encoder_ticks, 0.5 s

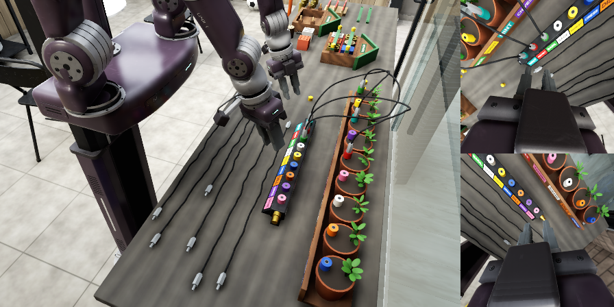R joints -16 -1 57 92 11 12 -54, 439 -73 243, 32 13 -94, 82 -53 21, 25. L joints 12 3 64 95 -61 -4 -1, 410 248 174, 33 1 -94, -73 -64 -26, 25. Torso joints 882. Base. Camera 558 -637 742, -27 67 -69, 93 37 0
1869,2033,2698,3099,2175,2182,1434,25,2183,2082,2781,3133,1354,2000,2039,25,882,0,0,2048

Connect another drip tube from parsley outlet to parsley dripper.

1942,2080,2723,3094,1762,2262,1599,36,2052,2184,2718,3100,1290,2211,2056,36,884,0,0,2048
